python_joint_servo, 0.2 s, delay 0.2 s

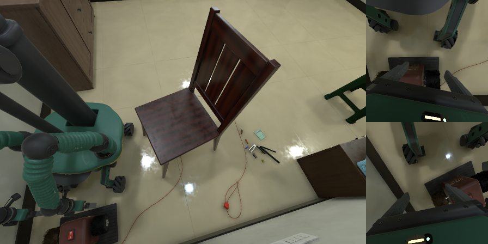R joints 21 21 35 124 -18 40 26, 401 -140 317, -1 0 -100, 0 100 0, 110. L joints -17 17 0 131 0 33 17, 367 103 299, 0 0 -100, 0 100 0, 110. Torso joints 15. Base. Camera 350 621 1329, -46 5 -89, 0 100 5
right.servo_j([0.372, 0.363, 0.610, 2.168, -0.321, 0.703, 0.457])
right.gripper.move(0.110)
left.servo_j([-0.298, 0.291, 0.001, 2.278, 0.003, 0.573, 0.296])
left.gripper.move(0.110)
torso.move(0.015)
base.move(0.000, 0.000, 0.000)

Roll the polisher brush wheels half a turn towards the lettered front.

right.servo_j([0.372, 0.364, 0.609, 2.168, -0.321, 0.702, 0.458])
left.servo_j([-0.244, 0.307, 0.015, 2.262, 0.057, 0.589, 0.236])
